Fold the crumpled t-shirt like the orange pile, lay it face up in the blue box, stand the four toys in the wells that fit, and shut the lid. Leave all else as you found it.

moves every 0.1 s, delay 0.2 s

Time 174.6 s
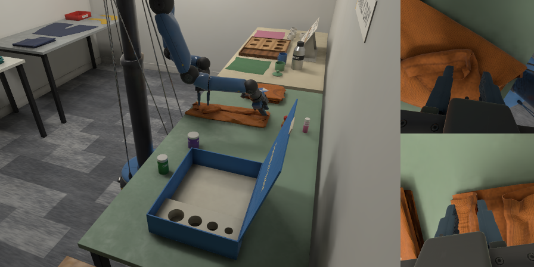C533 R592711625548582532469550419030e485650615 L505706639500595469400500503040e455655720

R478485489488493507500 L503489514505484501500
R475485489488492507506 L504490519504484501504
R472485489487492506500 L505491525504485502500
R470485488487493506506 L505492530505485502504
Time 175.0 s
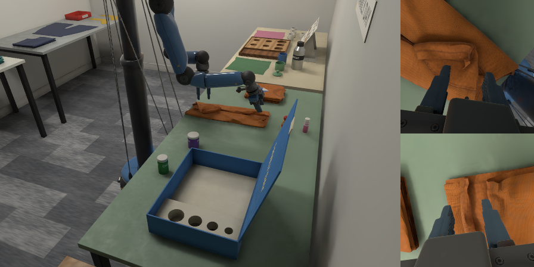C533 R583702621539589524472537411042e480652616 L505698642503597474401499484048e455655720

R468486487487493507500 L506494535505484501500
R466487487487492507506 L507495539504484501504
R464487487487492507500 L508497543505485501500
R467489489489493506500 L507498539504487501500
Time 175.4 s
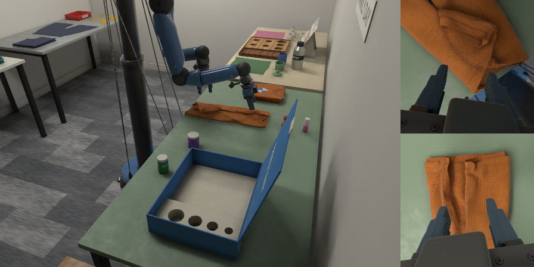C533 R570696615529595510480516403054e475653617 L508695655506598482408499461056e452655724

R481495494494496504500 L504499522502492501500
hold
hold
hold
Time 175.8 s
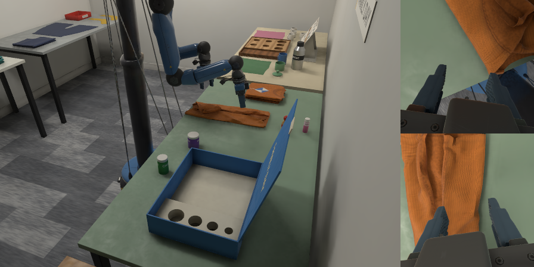C533 R557691611521598498489500401060e468654618 L510694671507599487417499444060e447655728

hold
L493506494501506500495
L486513487502513500489
L485515484502515500500
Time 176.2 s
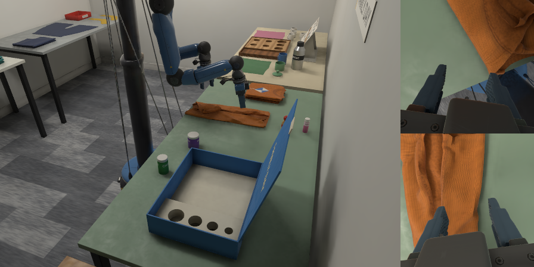C533 R557692610520598498489500401060e468654618 L511694670507599488417499444060e447655728

L485514484502514501488
L485514484502514501500
R500499500 L485514484502514501495
L485514485502514501500
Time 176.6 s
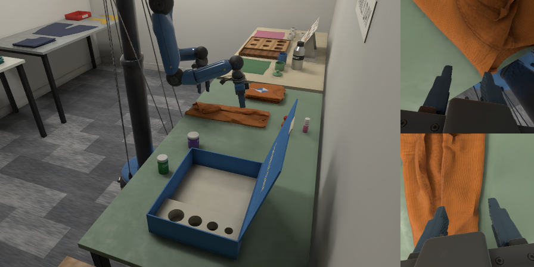C533 R557692611520598498489500401060e468654618 L504700664505599490407501463043e448655728

L486512486502513501500
L492507491501508501500
L497502497
hold
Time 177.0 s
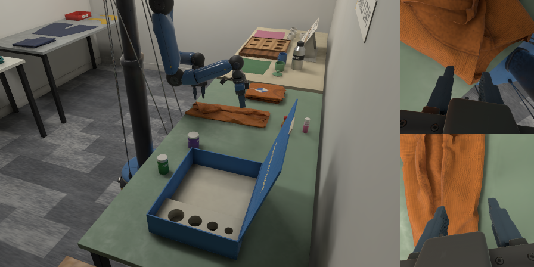C533 R557691611520598498489500401060e468654618 L498706657502600493401500483038e450655726

R500500500
hold
hold
L501510500
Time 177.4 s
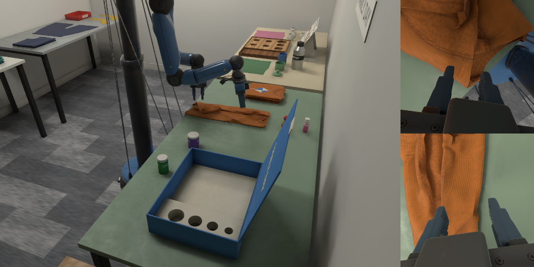C533 R557691611520598498489500401060e468654618 L497707656501600493401500485038e450655725

L501519500
L500519500
L500516500
L500512500
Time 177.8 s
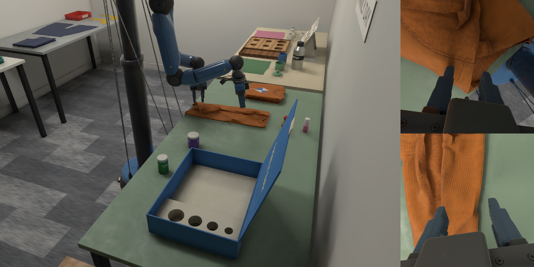C533 R557691610520598498489500401060e468654618 L497711656501600493401500485038e450655725

L500507501
L500503500
L500501500
hold
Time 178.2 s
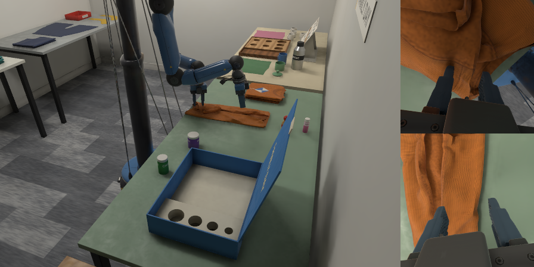C533 R557691610520598498489500401060e468654618 L497717657501600493401500485038e450655725

L500499500500500500481
hold
L500500500
hold
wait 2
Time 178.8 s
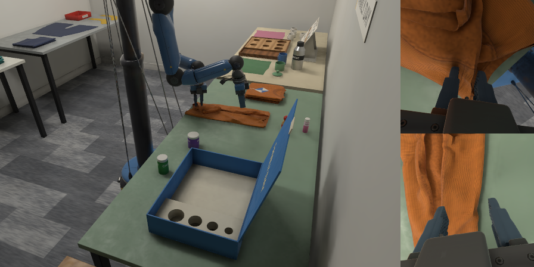C533 R557691610520598498489500401060e468654618 L497717657501600493401500485025e450655725

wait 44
L500500500500500500490
L500500500500500500490
L500499500500500500490
hold
hold
L500500500500500500495
hold
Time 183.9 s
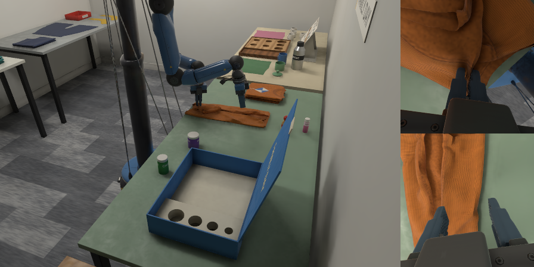C533 R557691610520598498489500401060e468654618 L497717657501600493401500485008e450655725

hold
hold
hold
hold
hold
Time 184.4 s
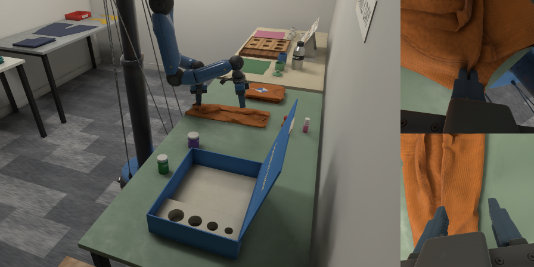C533 R557691610520598498489500401060e468654618 L497717656501600493401500485003e450655725

L500495502500500500490
L501490504500501500500
L501490505500502500500
L502492506
L502495507500501500500
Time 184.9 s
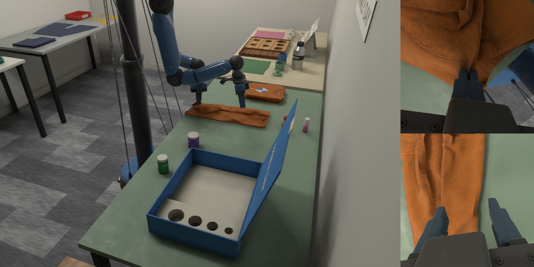C533 R557691610520598498489500401060e468654618 L498714658501600493401500486003e450655726

L503497507500502500500
L504499509501502500500
L505500510501502500500
L506502510501502500500
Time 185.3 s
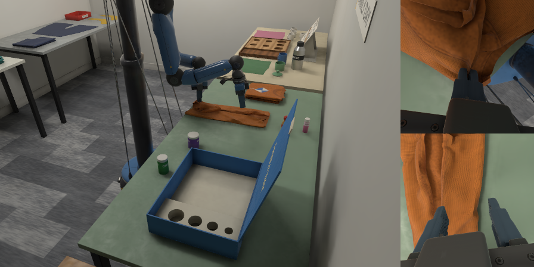C533 R557691610520598498489500401060e468654618 L499712661500600493401500489003e449655727

L506503510501502500500
L504504507502502500500
L503506505502503500500
L502507503
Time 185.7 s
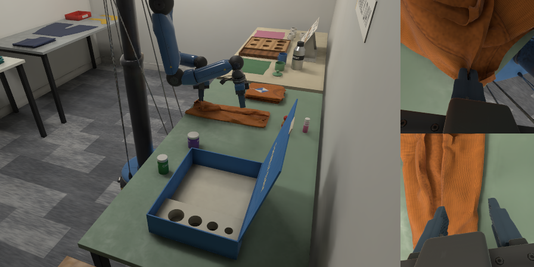C533 R557691610520598498489500401060e468654618 L501713665500600495400500492003e448655728

L502508502501502500500
L501505501
hold
hold
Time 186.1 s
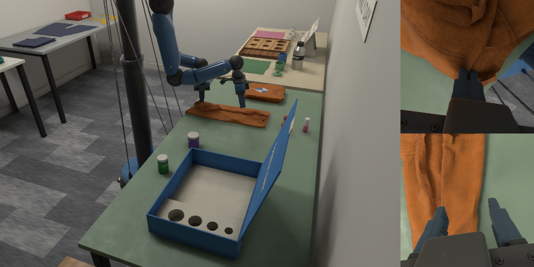C533 R557691610520598498489500401060e468654618 L502716666500600497400499495003e449655727

L500500500500500500524
hold
hold
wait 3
L500498500500500499504
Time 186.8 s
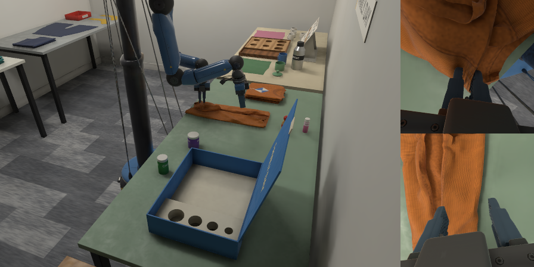C533 R557691610520598498489500401060e468654618 L502716666500600497400500495022e449655727

L500491500
L500483500500500500505
L500476500
L501472500500499500503
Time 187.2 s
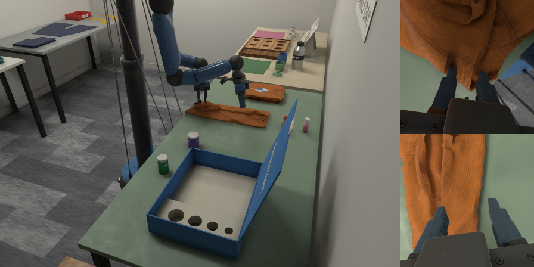C533 R557691610520598498489500401060e468654618 L503715666501600497400500495030e448655728

L505474502499495500500
L512478506497491500503
L522480511497488500500
L531481515497488500503
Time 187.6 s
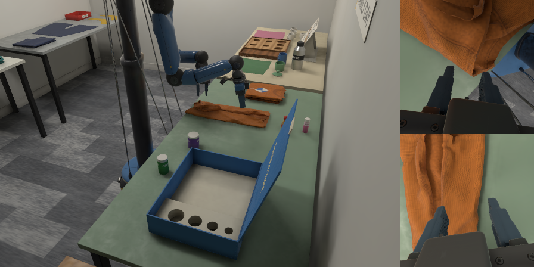C533 R557691610520598498489500401060e468654618 L503703667501600496400500492038e449655727

L538482519497488499500
L540485520498489499500
L526491512499493500500
L508497504
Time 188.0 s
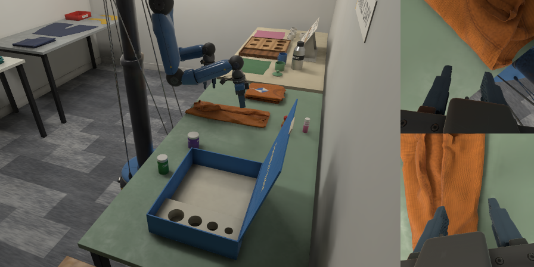C533 R557691610520598498489500401060e468654618 L516695673502600491404500474044e452655724

hold
hold
hold
L500500500
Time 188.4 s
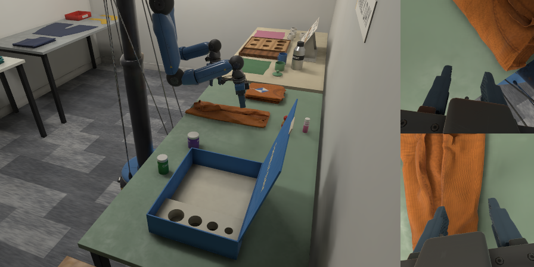C533 R557691610520598498489500401060e468654618 L523693676503599490405499468044e456655723

B501500497
B505500486
B510500470
B515500455
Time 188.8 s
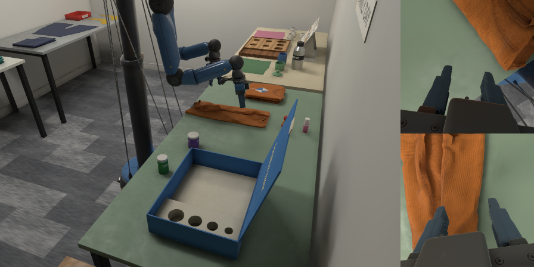C533 R557691610520598498489500401060e468654618 L523693676503599490405500468044e456655723

B519499443
B521499436
B522499433
B521499433
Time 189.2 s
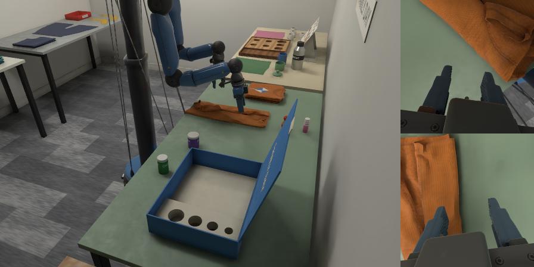C533 R554691595520598495476500403060e467654614 L529693665502599490402500481044e468655719

B520498437
B517499446
B514499457
B509500471
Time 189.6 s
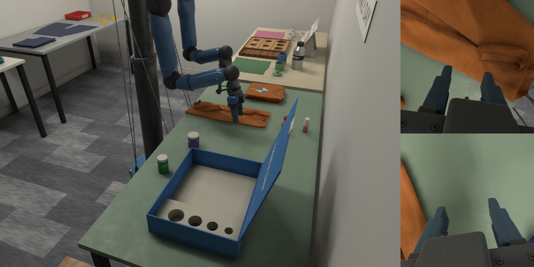C533 R546691571518598491457500410060e464654608 L536693645499599490400499501044e487655711

B504500487
hold
hold
R505501506500492500500 L508501501500501500500 B500500500
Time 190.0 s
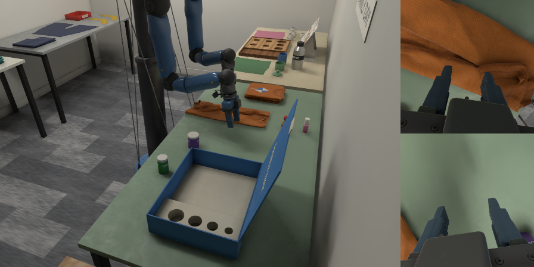C533 R541692561518598490448500414060e462654605 L537693635498599490401499511044e495655706

R513504511500485500497 L518503500499502500500
R517505512500483500500 L522504500499502500500
R516505512500483501500 L523504500499503500500
R515504513500482501500 L521504501
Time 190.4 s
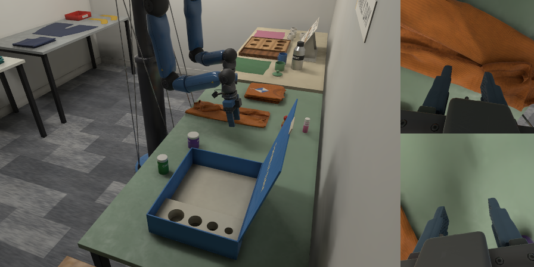C533 R542692563519598491456500410060e463654605 L539693636498599490401500512044e496655705

R514503514500482500500 L520503501500502500500
R513503513500483500500 L520503501499503500500
R514504512500483500500 L520503501
R515505512500483500500 L520504500499502499500
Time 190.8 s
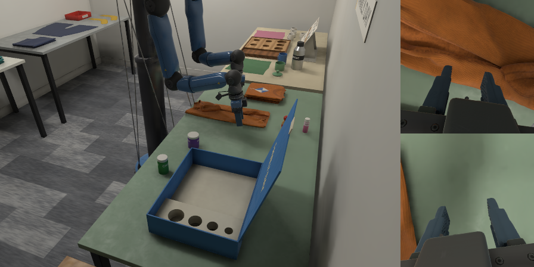C533 R550694569519598497485500401057e467654604 L550695636497599489401499516044e500654701

R515504513500483500496 L521504500500503499500
R514503513500483500500 L521503501500503500500
R514504512500482500500 L521503501499502500500
R514504512500482500500 L521504501499502500500
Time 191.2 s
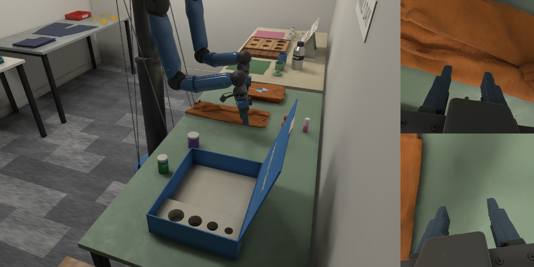C533 R556696575519598502511499401057e472653603 L559697636497599487402500520044e505653698

R514504513500483500500 L520504501499502500500
R514504513500483500500 L520503501499502500500
R514504512500483500497 L520503500499503500500
R514504512500483500500 L521503500
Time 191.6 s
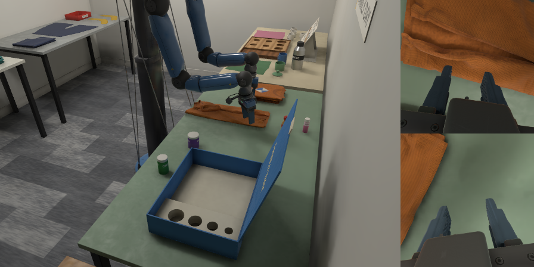C533 R563698581518598507538499407053e477651602 L569699637496599486403499523044e510652695

R514504513499483500500 L521504501500502499500
R514503512499483500500 L520504501500503499500
R513504512500483501500 L520503501499503500500
R513504512500483500500 L521503501499502500500
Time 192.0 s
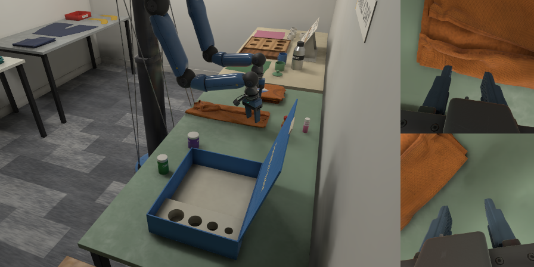C533 R569700586515598510561499421050e483649602 L578701637496599486404500527044e516649693

R514504513500483500497 L521504501499502500500
R514504513500482500500 L520503501499502500500
R514503512500482500496 L520503500499502500500
R513503512500483500500 L520503500499502500500
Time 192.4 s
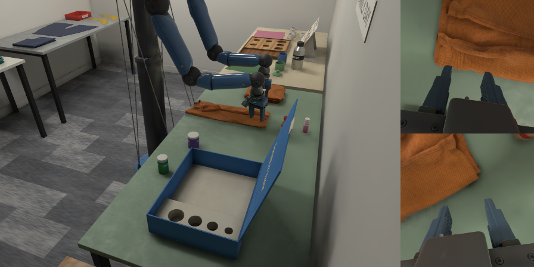C533 R574702591512598513578499437050e491646602 L586702637495599485405500530044e523646690

R512503511500484500500 L519503501500502499500
R507502506500491500500 L511502501500502499500
R502500502500497500500
L500499500
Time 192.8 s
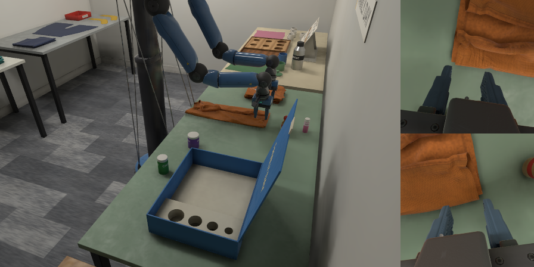C533 R581704597507598516593500463046e498642602 L596704637494598484406500534044e531643688

hold
hold
hold
hold
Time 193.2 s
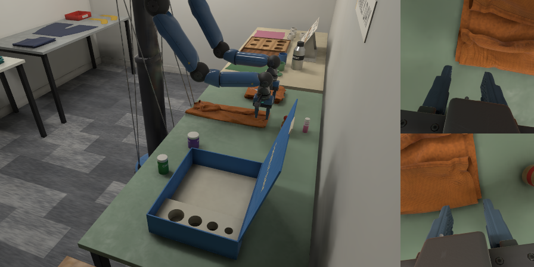C533 R582704598506598516594500466046e499642602 L597704637495598483406501535044e531642688

R500500499
R500500499
hold
hold
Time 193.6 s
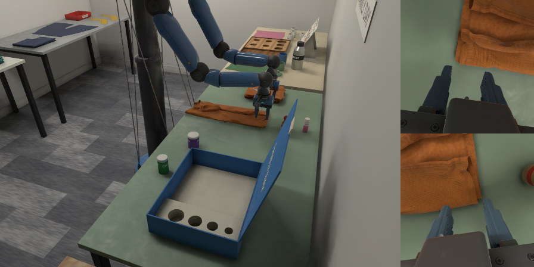C533 R582704597506598516594500466046e499642602 L597704637495598484406501535044e531642688

R504510502501500501500 L500511493499500502500
R508521504502500501500 L499521486499500503500
R508523504503500501500 L500522487499500503500
R505519503503500501500 L500519490499500502500
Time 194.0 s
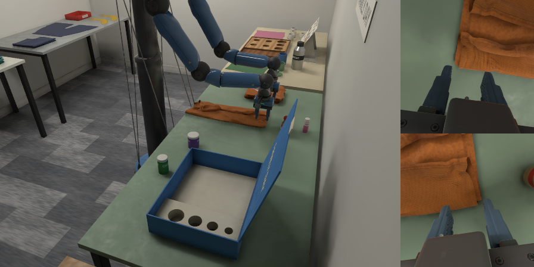C533 R583707598505598517594501466046e501641602 L597708635493598483406499535044e533641687

R502516502 L499516495499500501500
R500514501 L499514499
R499511501 L500510501
R500507500 L500507501
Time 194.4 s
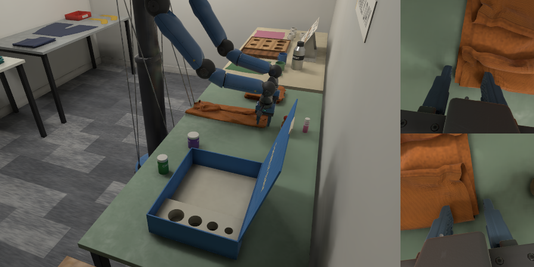C533 R585716599504598521594503466046e506637601 L597716632490598482406497535044e537638683

L500504500
hold
hold
R500501500500500500484 L499500500500500500485
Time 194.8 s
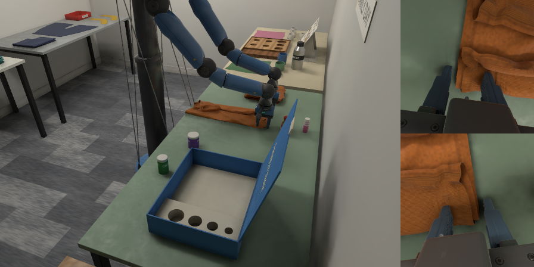C533 R585719599504598520594503466046e508636601 L597719632490598481406497535044e538637683

hold
R500500500
hold
hold
hold
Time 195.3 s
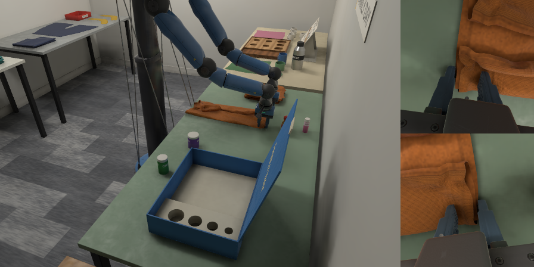C533 R585719599504598520594503466030e508636601 L597719632490598482406497535029e538637683

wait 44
R500501500500500500490 L500501500500500500490
R500501500500500500490 L500501500500500500490
R500500500500500500490 L501500500500500500490
hold
R500501500500500500495 L500501500500500500495
hold
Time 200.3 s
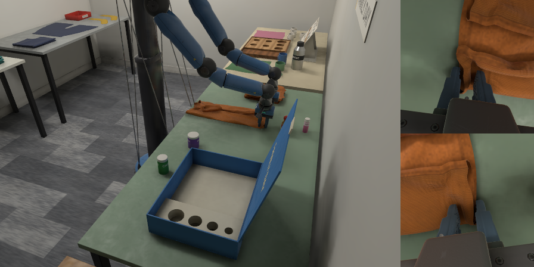C533 R585719599504598520594503466020e508635601 L597719632490598482406497535020e538636683

hold
hold
hold
hold
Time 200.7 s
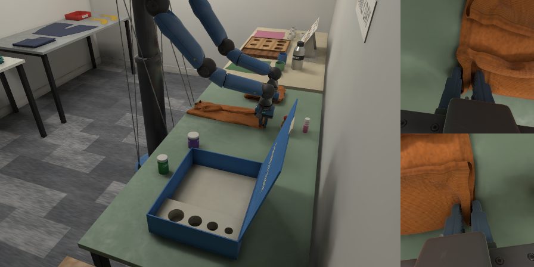C533 R585719599504598520594503466016e508636601 L597719632490598482406497535020e538636683

R500501500500500500492 L500500500500500500492
R500501500500500500492 L500500500500500500492
R500500500500500500492
hold
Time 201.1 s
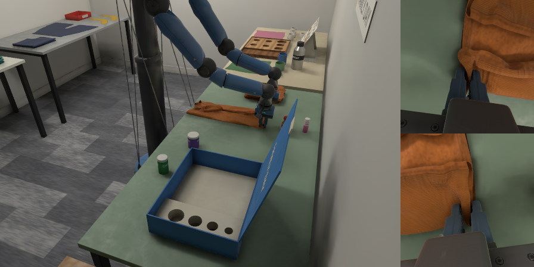C533 R585719599504598520594503466016e508636601 L597719632490598482406497535006e538637683

R500501500
hold
hold
hold
hold
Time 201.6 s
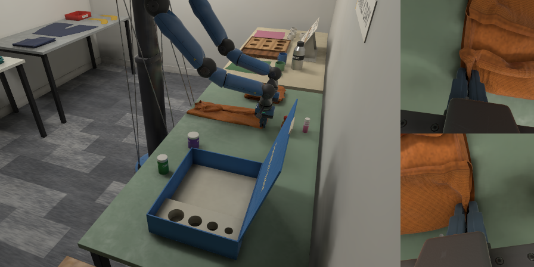C533 R585719599504598520594503466007e508635601 L597719632490598482406497535006e538637683

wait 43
R499491501499500497500 L499491500499500497500
R497481501498500494500 L497482501498500494500
R495477502498500493500 L495478502497500493500
R494476502498500494500 L494476502497500494500
R495477502497500494500 L495477502498500494500
